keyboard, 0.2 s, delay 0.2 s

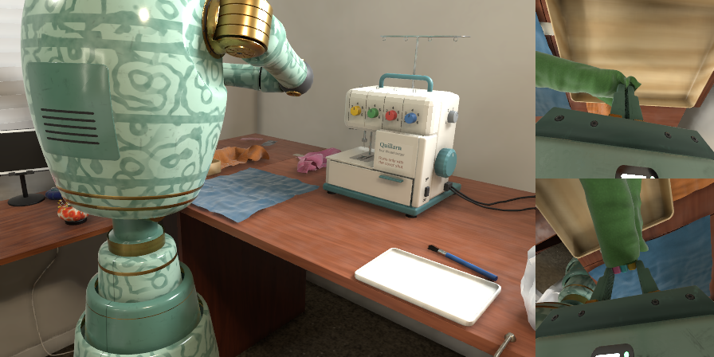R -204 299 1234, 1 100 1, 81 -1 59, 39. L -306 295 1384, -1 100 -1, -59 0 81, 3. Base. Camera 416, 0 31 95, 100 0 0

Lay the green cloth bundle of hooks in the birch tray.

R> x4 B 2 0 1.3
